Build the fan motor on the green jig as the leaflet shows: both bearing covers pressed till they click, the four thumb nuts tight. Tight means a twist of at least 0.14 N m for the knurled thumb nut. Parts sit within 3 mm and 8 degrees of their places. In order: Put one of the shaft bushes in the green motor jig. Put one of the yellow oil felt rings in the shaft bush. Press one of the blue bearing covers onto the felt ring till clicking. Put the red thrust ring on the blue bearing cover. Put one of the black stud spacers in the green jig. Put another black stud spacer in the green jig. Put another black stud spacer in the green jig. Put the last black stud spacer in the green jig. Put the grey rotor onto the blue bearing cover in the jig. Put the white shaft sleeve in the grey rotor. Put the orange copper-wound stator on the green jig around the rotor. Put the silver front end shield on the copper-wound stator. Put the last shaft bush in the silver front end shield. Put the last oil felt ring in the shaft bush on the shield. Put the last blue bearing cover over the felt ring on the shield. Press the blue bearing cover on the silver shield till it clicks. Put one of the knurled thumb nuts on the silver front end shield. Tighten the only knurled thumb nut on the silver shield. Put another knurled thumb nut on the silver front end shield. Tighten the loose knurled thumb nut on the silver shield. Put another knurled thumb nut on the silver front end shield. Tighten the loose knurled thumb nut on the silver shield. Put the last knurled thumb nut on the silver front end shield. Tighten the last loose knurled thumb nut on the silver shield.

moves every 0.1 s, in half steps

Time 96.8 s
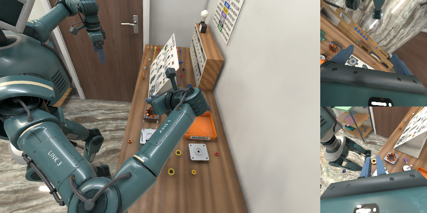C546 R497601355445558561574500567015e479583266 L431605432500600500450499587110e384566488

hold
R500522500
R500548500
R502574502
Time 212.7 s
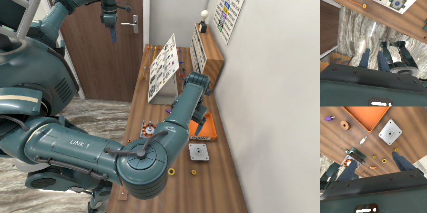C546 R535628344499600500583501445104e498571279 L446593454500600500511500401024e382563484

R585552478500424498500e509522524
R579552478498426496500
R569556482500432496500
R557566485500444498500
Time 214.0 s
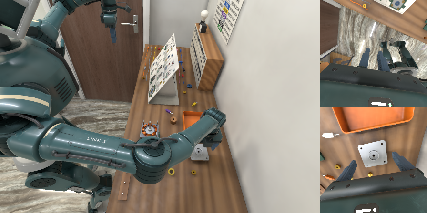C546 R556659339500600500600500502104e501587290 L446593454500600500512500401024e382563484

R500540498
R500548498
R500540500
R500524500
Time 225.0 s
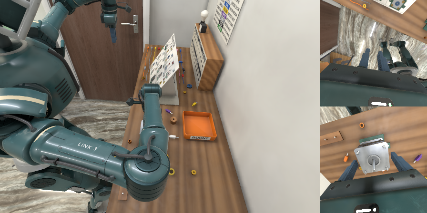C546 R498644354500600500504500600096e499580280 L446593454500600500512500401024e382563483

R500412500
R498400498500500500460
R492404498500500500460
R478432497500500500460
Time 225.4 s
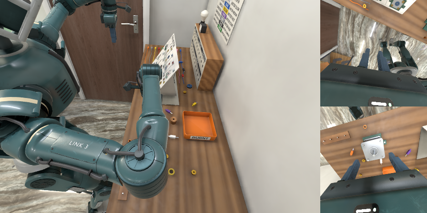C546 R497625354500600500504500600080e498571279 L446593454500600500511500401024e382563483

R454468494498500500460
R431504492498500502460
R423542490500500502463
R427570490e504522504
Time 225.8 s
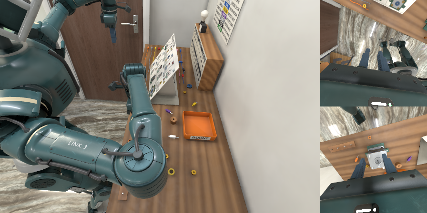C546 R485626352500600500504500600049e498570278 L446593454500600500511500401024e382563483

R441592491e507534512
R458602494e509544514
R474608497
R484606499
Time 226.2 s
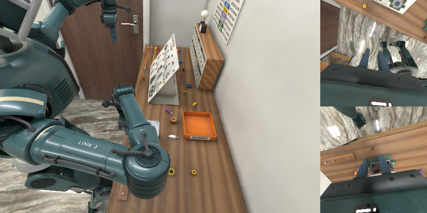C546 R475650351500600500504500600030e499579281 L446593454500600500511500401024e382563483

R492590498
R498564498
R500534500
R500512500
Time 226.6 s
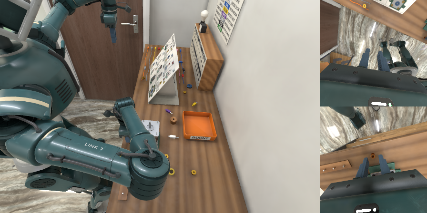C546 R475662351500600500504500600030e500587283 L446593454500600500511500401024e382563483

hold
hold
R502514498
R504528496
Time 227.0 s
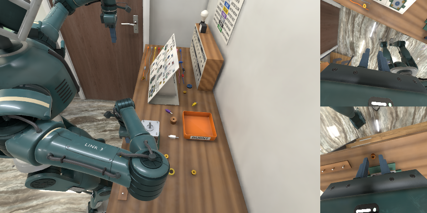C546 R475664351500600500504500600030e499588283 L446593454500600500511500401024e382563483

R504532496
R500528498
R500516498
hold
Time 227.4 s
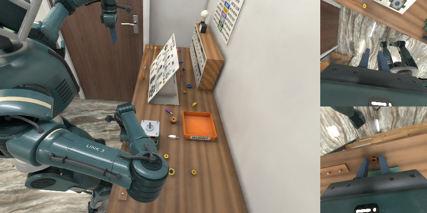C546 R475669350500600500504500600030e499591283 L446593454500600500511500401024e382563483

R500500500
R500500502500498500477
hold
R500500500500500500500
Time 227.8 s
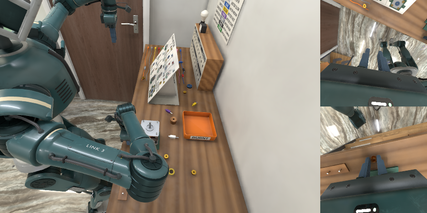C546 R475669350500600500503500600016e499591283 L446593454500600500511500401024e382563483

hold
hold
hold
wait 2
R502472500
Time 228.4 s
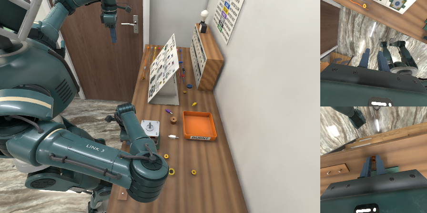C546 R475668350500600500503500600015e499591283 L446593454500600500511500401024e382563483

R504444502500502500500
R510418501500508500500
R516404503500516500500e501444488
R524396505500524500500e497438490 Le500502500
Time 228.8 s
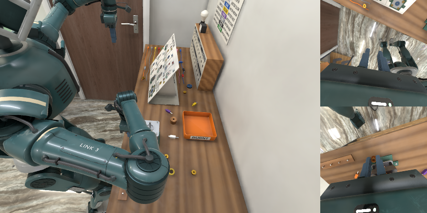C546 R477653350500600501509499600015e499582280 L446593454500600500511500401024e382563483

R530398506498532500500
R547406510498546500500
R563416513500560500500
R571434512500568502500
